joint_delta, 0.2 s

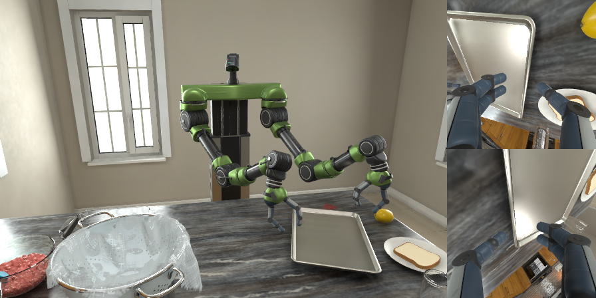R joints -28 48 74 -23 -115 -43, 727 79 87, 52 33 -79, 25 82 51, 49, tips 0 -34 145, 12 33 147, -12 33 147. L joints 21 48 82 -6 -106 -131, 685 407 114, 11 -40 -91, 39 86 -33, 50, tips 0 34 146, 12 -33 146, -12 -33 146. Torso joints 544. Camera 1602 -288 633, -95 14 -27, 15 99 -2

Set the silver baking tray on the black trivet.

R500467576501516506501t500500500i500500500m500500500 L520506551512462478501t500500500i500500500m500500500
